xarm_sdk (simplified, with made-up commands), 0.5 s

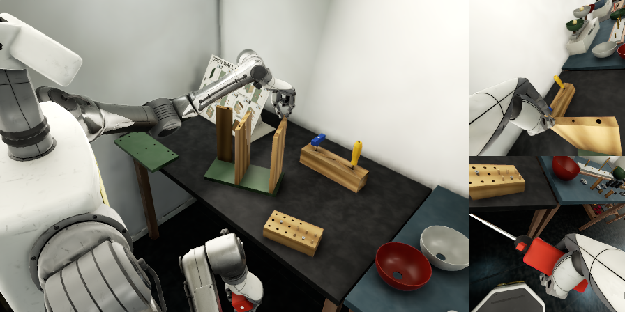R 372 -85 827, -30 25 -92, 76 -52 -39, 0, tips 17 40 129, 24 57 132, 6 49 131, -11 58 130. L 819 338 1052, 6 -8 -99, -93 35 -9, 0, tips 17 -40 134, 17 -61 135, 7 -48 74, -10 -45 65. Base. Camera 96 -550 1736, 40 68 -61, 87 -50 0
right.set_servo_cartesian([372.3, -85.5, 827.1, -157.1, -1.8, 54.6])
right.set_gripper_position(0)
right.move_thumb(17.3, 40.3, 129.1)
right.move_index(24.2, 57.3, 131.6)
right.move_middle(6.2, 49.4, 130.8)
right.move_ring(-11.2, 57.5, 129.7)
left.set_servo_cartesian([818.9, 337.7, 1052.0, -174.8, -3.2, -110.6])
left.set_gripper_position(0)
left.move_thumb(16.9, -40.5, 134.3)
left.move_index(17.3, -61.2, 134.9)
left.move_middle(6.9, -47.6, 73.7)
left.move_ring(-10.4, -44.6, 65.1)
base.move(0.0, 0.0, 0.0)

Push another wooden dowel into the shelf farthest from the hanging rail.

right.set_servo_cartesian([372.6, -85.6, 828.1, -157.1, -2.0, 54.6])
right.move_thumb(11.3, 60.2, 122.1)
right.move_index(22.0, 44.4, 126.6)
right.move_middle(6.0, 49.3, 129.9)
right.move_ring(-11.1, 55.4, 128.7)
left.set_servo_cartesian([819.2, 337.7, 1051.5, -174.8, -3.2, -110.6])
left.set_gripper_position(33)
left.move_thumb(15.6, -36.0, 134.5)
left.move_index(16.9, -64.5, 135.0)
left.move_middle(6.8, -47.4, 73.8)
left.move_ring(-10.4, -44.1, 66.0)
base.move(0.0, 0.1, 0.0)
